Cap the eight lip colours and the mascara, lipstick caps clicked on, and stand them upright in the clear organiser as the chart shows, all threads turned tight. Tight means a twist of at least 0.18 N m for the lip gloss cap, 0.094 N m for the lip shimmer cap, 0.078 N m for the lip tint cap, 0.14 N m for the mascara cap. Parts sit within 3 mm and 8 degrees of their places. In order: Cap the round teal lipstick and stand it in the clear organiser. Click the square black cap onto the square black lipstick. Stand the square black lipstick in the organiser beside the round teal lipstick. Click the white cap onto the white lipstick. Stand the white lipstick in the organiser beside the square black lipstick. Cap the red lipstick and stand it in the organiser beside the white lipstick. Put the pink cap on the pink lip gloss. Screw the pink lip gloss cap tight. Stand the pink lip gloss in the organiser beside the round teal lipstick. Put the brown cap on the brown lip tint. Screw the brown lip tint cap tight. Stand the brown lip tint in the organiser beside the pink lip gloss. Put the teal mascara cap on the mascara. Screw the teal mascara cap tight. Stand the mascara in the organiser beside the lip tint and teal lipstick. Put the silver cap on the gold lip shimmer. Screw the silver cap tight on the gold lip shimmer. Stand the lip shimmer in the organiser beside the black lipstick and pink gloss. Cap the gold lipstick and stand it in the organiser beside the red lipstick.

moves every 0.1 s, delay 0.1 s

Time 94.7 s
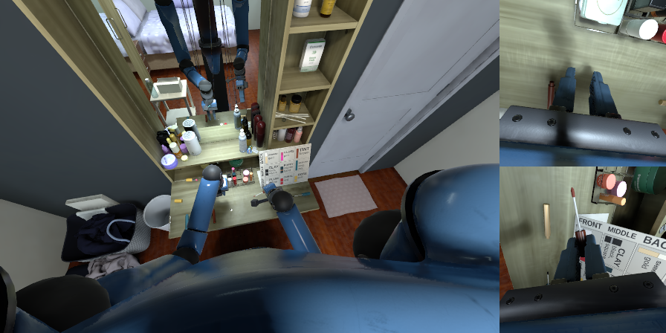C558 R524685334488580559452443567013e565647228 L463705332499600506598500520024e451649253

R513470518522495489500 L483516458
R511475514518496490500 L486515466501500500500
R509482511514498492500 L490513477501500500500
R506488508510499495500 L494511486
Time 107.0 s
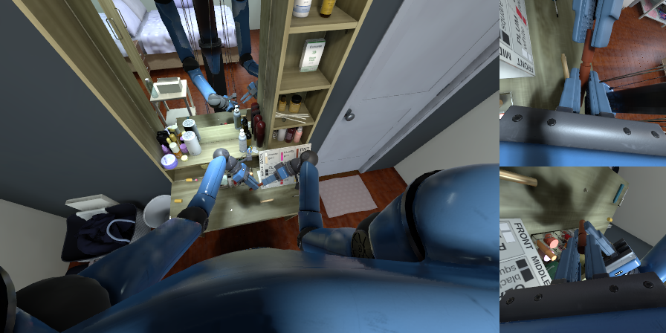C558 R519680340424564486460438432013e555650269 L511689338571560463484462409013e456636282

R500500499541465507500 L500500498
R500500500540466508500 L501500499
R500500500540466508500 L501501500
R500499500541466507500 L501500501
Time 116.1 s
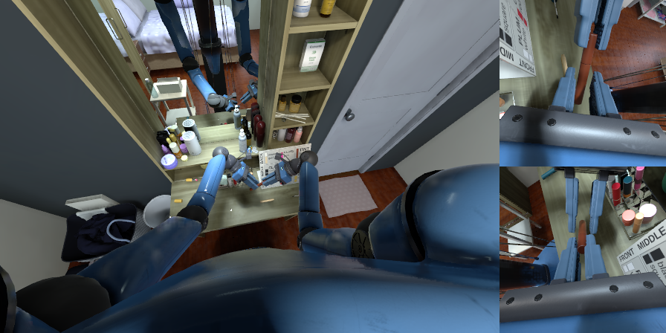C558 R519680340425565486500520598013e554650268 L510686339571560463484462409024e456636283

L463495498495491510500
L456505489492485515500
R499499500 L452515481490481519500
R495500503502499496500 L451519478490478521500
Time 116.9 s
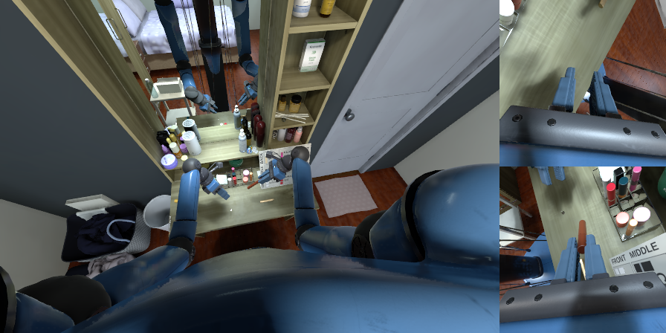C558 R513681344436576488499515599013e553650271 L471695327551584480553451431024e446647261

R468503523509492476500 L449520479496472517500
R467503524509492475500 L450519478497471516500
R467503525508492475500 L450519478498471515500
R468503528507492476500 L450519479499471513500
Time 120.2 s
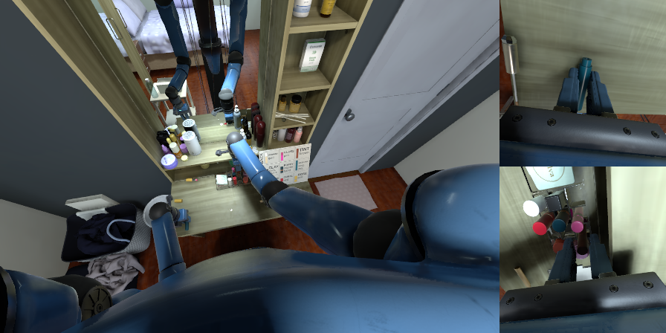C558 R486699372500600500479500598023e525631303 L421720305512599511597486519017e450651228

hold
hold
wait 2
R500491500 L500494500
R502482499 L500488500
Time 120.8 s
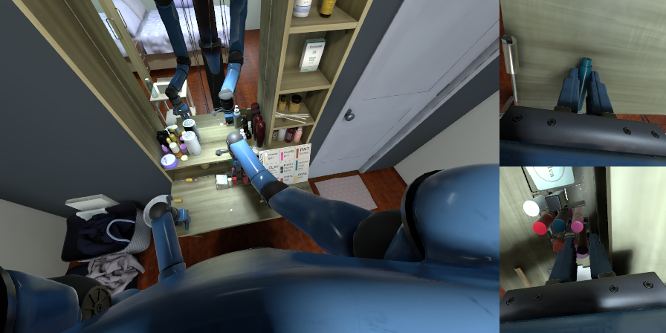C558 R486699372500600500479500598022e525631303 L421720305512599511597486519016e450651228

R509478495500500501500 L500484499500501500500
R518480489499500502505 L501480499501502499500
R532490482499500503500 L506479503502507495500
R545500476499500503500 L512480508504512492500
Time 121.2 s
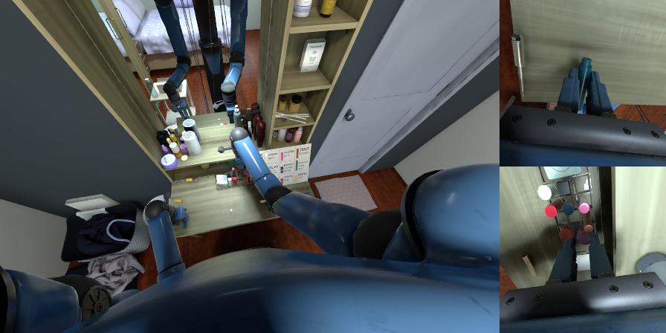C558 R492690369498600500479500598022e528635300 L421712305514598512597484516016e450651227

R550505472499500503500 L516483511505514491500
R550507472499500503500 L517485511506516490500
R551508473499501503500 L518485511508516489500
R551508474498501504500 L518485512509516489500
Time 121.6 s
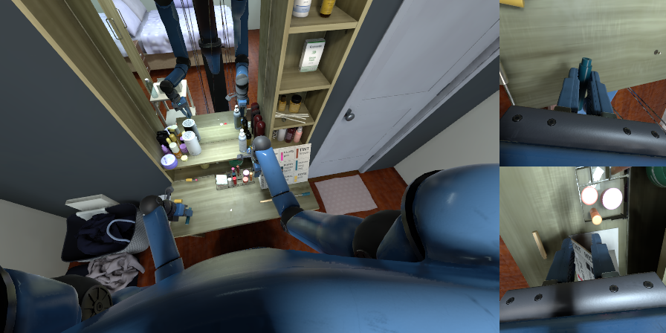C558 R513692357493600499479500598027e541645285 L428705310531594515595470491016e448651231

R551510477498500504500 L518486512510516490500
R551511480499500503500 L518486512510515490500
R552512482499500503500 L518485512511515490500
R553514485499501504500 L518485511511514490500
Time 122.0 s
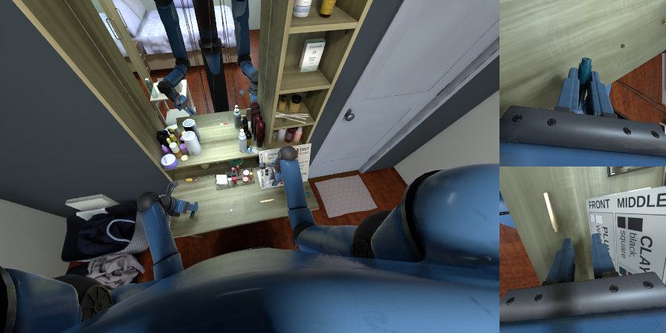C558 R536696348486599497480500598027e551650272 L436699316549585519584459464016e446651234

R553516489499501504500 L517485511512513490500
R553518492499500503500 L517485512513513490500
R553518495499500503500 L515487511512512491500
R551518496499500503500 L514488509511510493500
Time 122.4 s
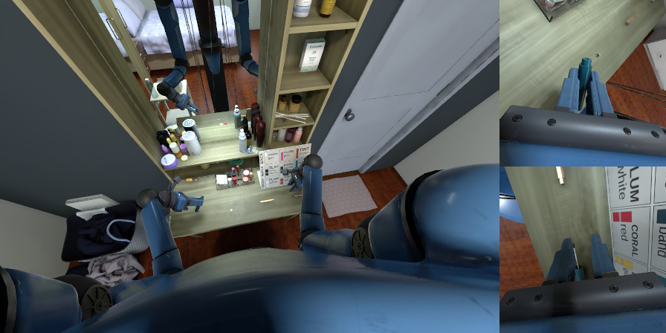C558 R560704343480598496481500598027e555650267 L444692321565572522568457440016e445651238

R545517497499500503500 L512490508510508494500
R537515498499501502500 L509491506508506495500
R526513499499501501500 L507493504506504496500
R515510499 L505495503505503497500
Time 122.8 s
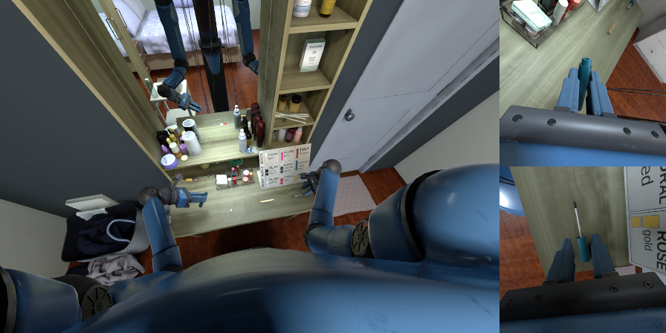C558 R578711341475597495482500598027e560649271 L449688324574563523556461427016e443651240

R507506500500500500500
L500499501
L500500500500500499500
R500499500
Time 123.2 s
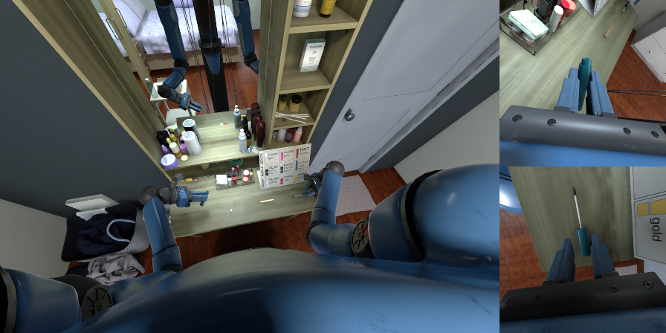C558 R581713341474596495482501598027e562649273 L450687325576561524554462425016e443651240

hold
R500500500
R500505500
R499510500501499499500
R499512500
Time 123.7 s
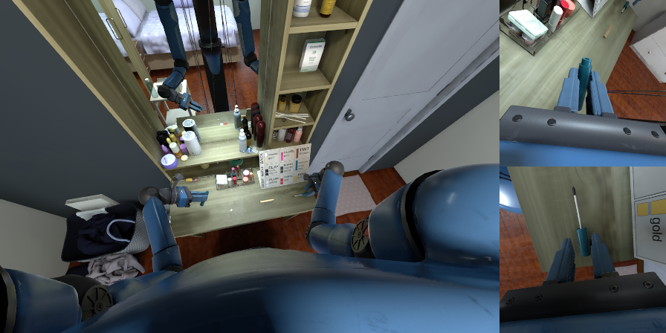C558 R581714341474596495482501598027e562649273 L450687325576560524554462425016e443651240

R500512499
R501509500
R500506500
R500503500
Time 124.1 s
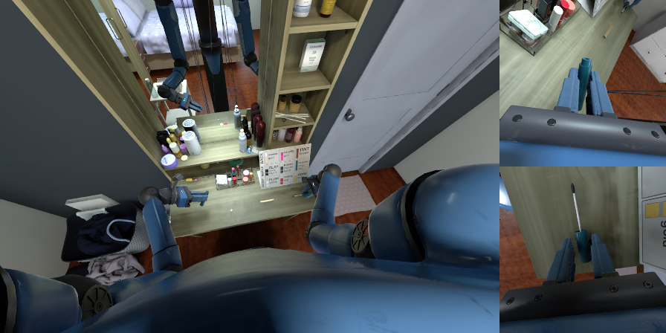C558 R581719341475597495481500598027e562649273 L450687324576560524554462425016e443651240

hold
hold
R500500500500500500473
hold
hold
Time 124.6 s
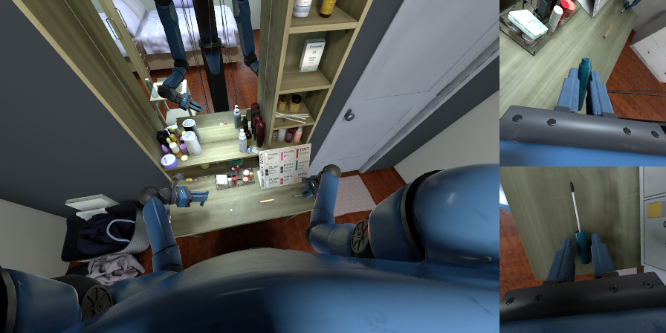C558 R581720341475597495481500598026e562649273 L450687324576560524554462425016e443651240

hold
hold
hold
R501491500
R499481500500499501500
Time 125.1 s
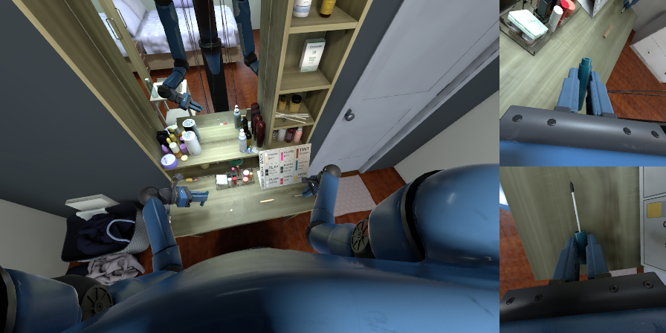C558 R581720341475597495481500598016e562649273 L450687324576560524554462425016e443651240

R490475500503496502500
R477473501506493503500
R461476501510489505500
R448479500513486506500
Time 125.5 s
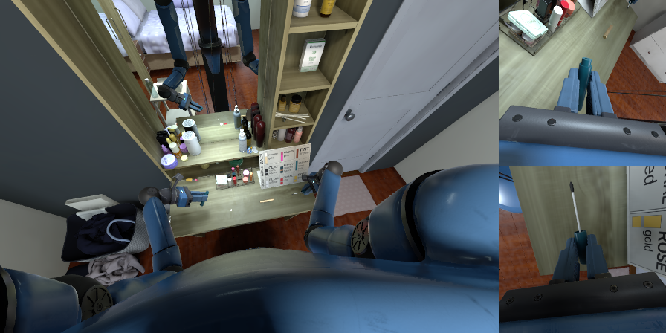C558 R576710342473596498475495597016e560650269 L450687324576560524554462425016e443651240

R443480500515485506500
R442480501516485506500
R442481501517485506500
R442481500517485505500
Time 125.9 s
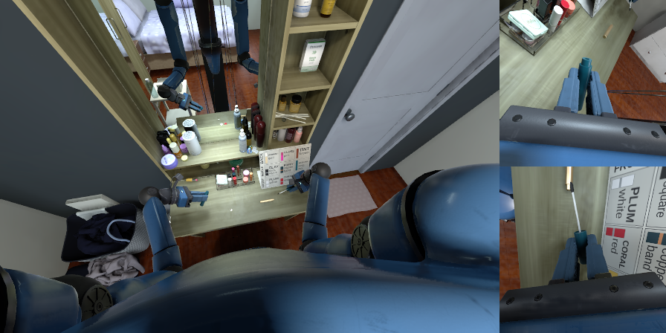C558 R552701342465593512456472585016e554651258 L450687325576560524554462425016e443651240

R442481500517485504500
R442480501517485504500
R442480501518486503500
R442480500519487502500
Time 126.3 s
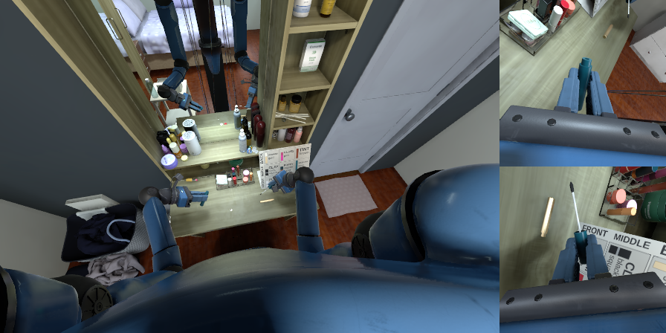C558 R527692342455586526441450563016e553651248 L450687325576560524554462425016e443651240

R442480501519487502500
R443480501519487501500
R443479500519488501500
R443479500520488500500
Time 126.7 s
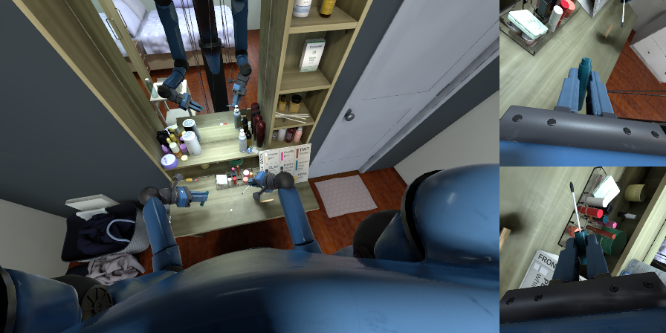C558 R501684343448576539432435534016e556651244 L450687325576560524554462425016e443651240

R442479501520489499500
R443480501519490499500
R450482500518491499500
R458485500515492499500
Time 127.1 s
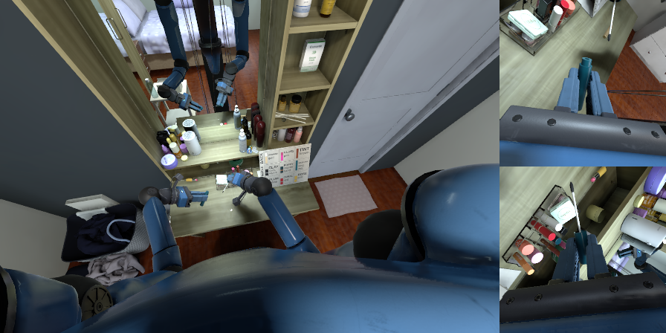C558 R476675343441563551428431502016e556651249 L450687325576560524554462425016e443651240

R469488500511494499500
R479492500508497499500
R489496500505498500500
hold
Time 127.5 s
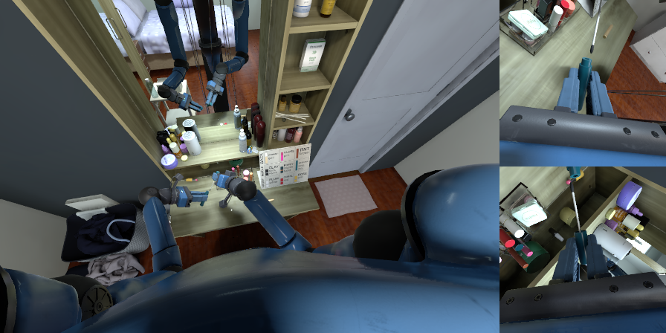C558 R462669342438555556427434484016e553651253 L450687324576560524554462425016e443651240

hold
R500500499
R499500499500501500500
R498502498
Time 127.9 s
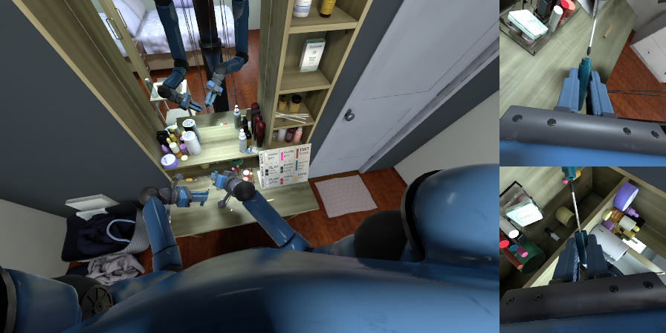C558 R461669342437554556427434482016e553651253 L450687324576560524554462425016e443651240

R498503497
R498503496
R498503496
hold
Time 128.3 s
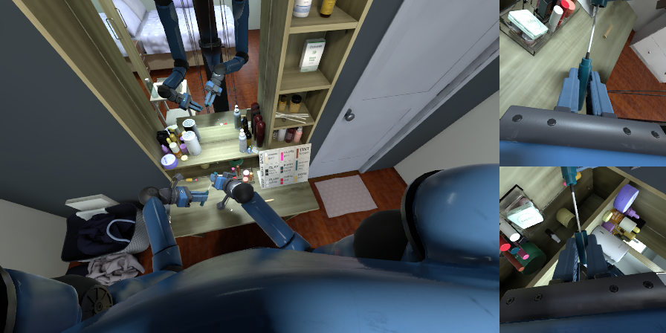C558 R460670341438554557427434482016e553651253 L450687324576560524554462425016e443651240

R499501499
hold
hold
R498503496
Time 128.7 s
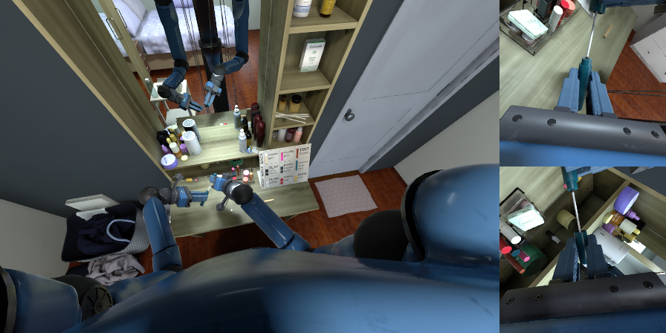C558 R460671341438554557427434482016e553651253 L450687324576560524554462425016e443651240

R495507492
R493510489
R492512488500499500500
R493511488
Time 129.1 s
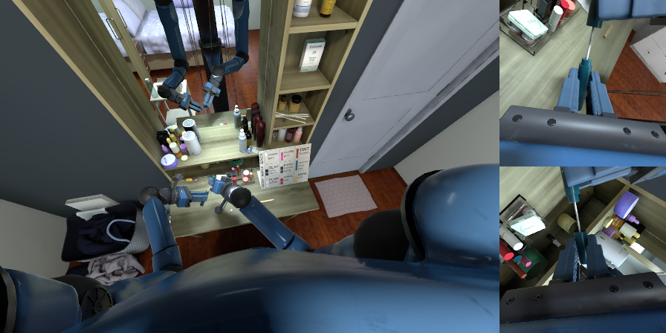C558 R458674338438554557427434482016e554651252 L450687324576560524554462425016e443651240

R494510489
R496507492
R497504496500500500510
R499502498500500500509
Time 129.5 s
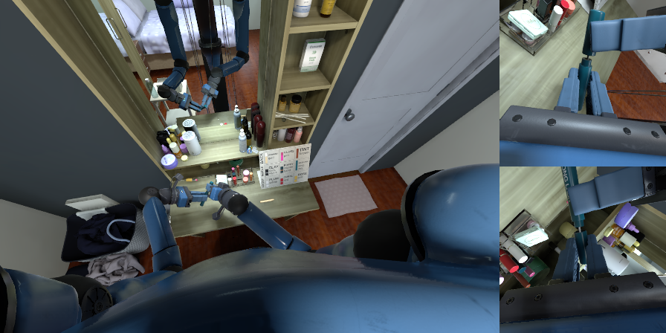C558 R455678333437553557427434482016e555651251 L450687324576560524554462425016e443651240

hold
hold
hold
hold
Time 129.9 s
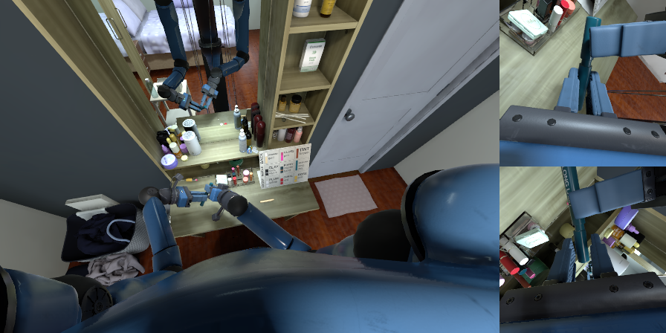C558 R455679333437553557427434482025e555651251 L450687324576560524554462425016e443651240

R500500500499499500500
R500501500494492499500
R500500501488485498500
R499499501484480497500
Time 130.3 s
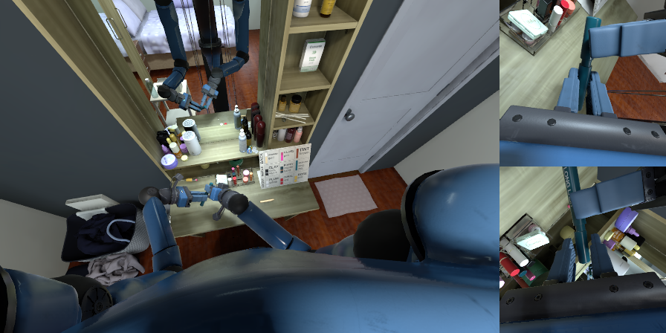C558 R455679333435556551428434481025e554651252 L450687325576560524554462425016e443651240

R499499500482477497500
R500498500481475497500
R500498500481474496500
R501498500481473495500
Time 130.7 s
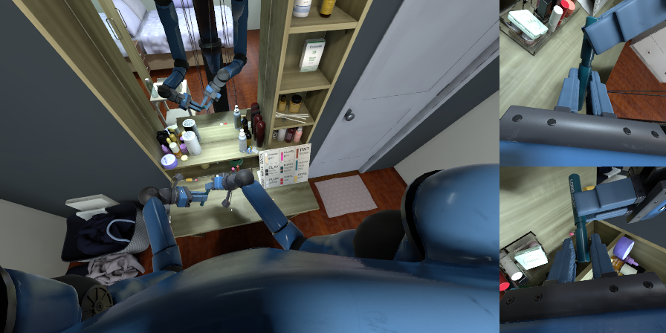C558 R455679333427567511432431475025e545651263 L450687324576560524554462425016e443651240

R502498501481473494500
R502497501482474493500
R502497500484475493500
R502498500486477494500
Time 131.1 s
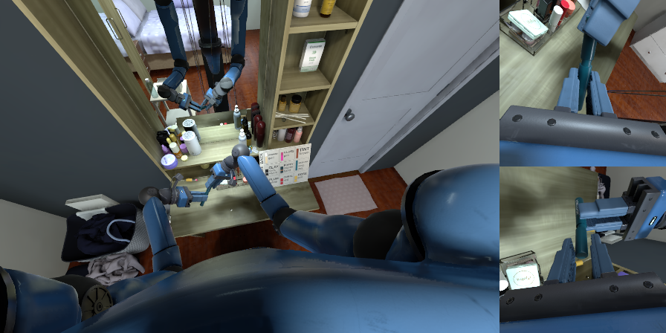C558 R455678333438569463438428468025e533643287 L450687324576560524554462425016e443651240

R502498500489481495500
R501499500494489496500
R501500499498497498475
R501500499
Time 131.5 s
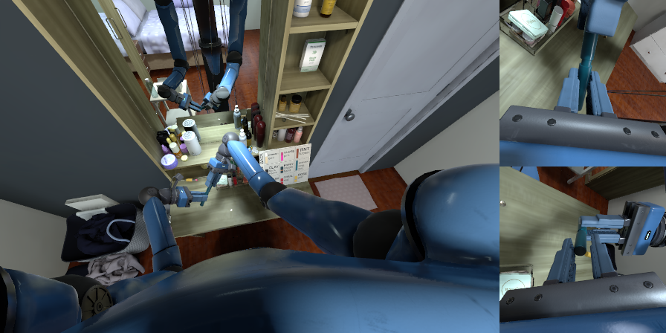C558 R456677334457565437443426464025e523630303 L450687324576560524554462425016e443651240

hold
hold
hold
hold
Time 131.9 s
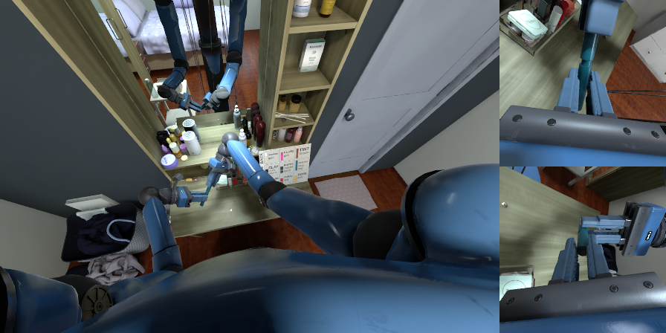C558 R456677334457565437442427464016e522630303 L450687325576560524554462425016e443651240

hold
L500499500
hold
hold
R500501499510485514500
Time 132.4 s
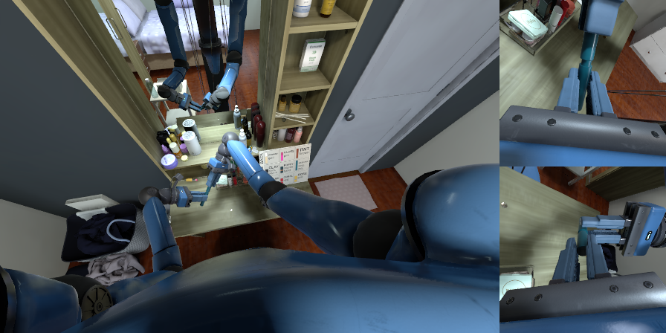C558 R456677334457565437442426464016e523630303 L450687325576560524554462425016e443651240

R499501499520470529500
R499501498523465533500
R499501498523465533500
R499501498523465534500 L500498500
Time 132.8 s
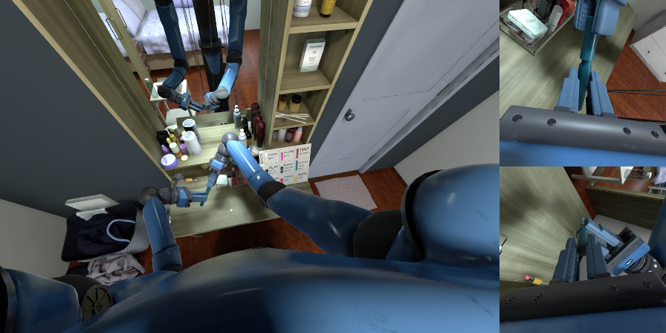C558 R456677334457565437497429429016e522630303 L450687324576561523554462425016e443651240

R500501498523465534500 L501498500
R500502498523466534500 L501499501
R499501498523466534500 L501500502
R499501498523465534500 L500499502
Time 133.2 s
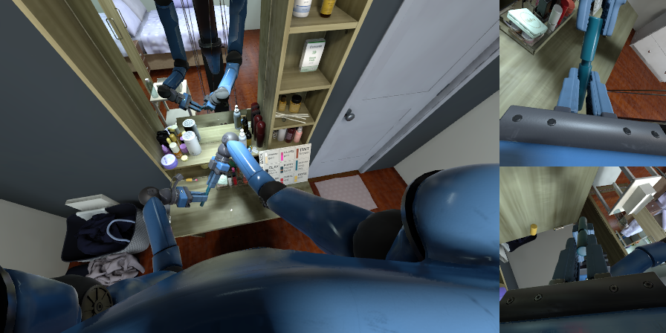C558 R456677333457565437564473428016e523630303 L450687324576561523554462425016e443651240

R499501498523465534500 L499499501
R499501498523465534500 L499498501
R500501498523465534500 L500497500
R500501498523465534500 L502497501
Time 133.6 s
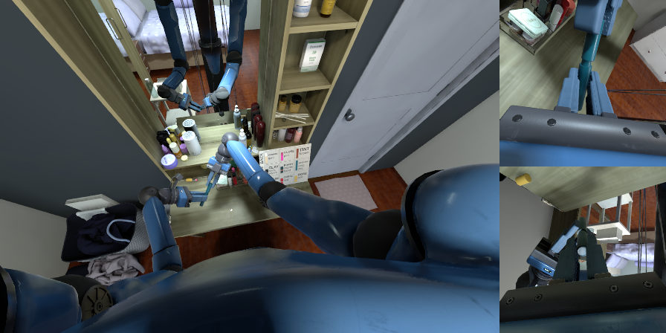C558 R456677334457565437590534474016e523631303 L450687324576561523554462425016e443651240

R500501498521468531500 L503497503
R500500499513480519500
R500499499505493507500
R500500499
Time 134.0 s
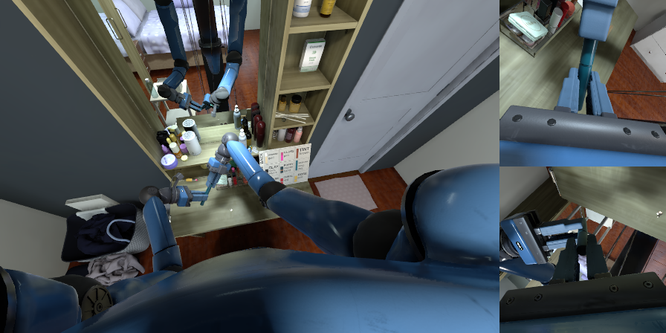C558 R456677333457565437573566517016e523631303 L450687325576561524554463425016e443651240

hold
R500500499498502498500
R500500499490514486500
R500500499481528472500 L500499501500500500500
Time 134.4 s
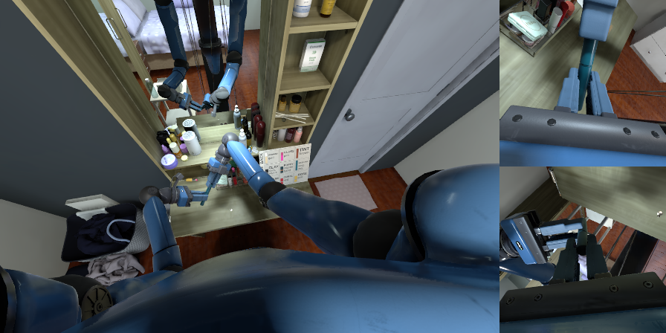C558 R456677333457565437576564513016e523631302 L450686325576561523554462425016e443651240

R500500499478534467500
R500500499477534466500
R500500499477534466500
R499500499477535466500
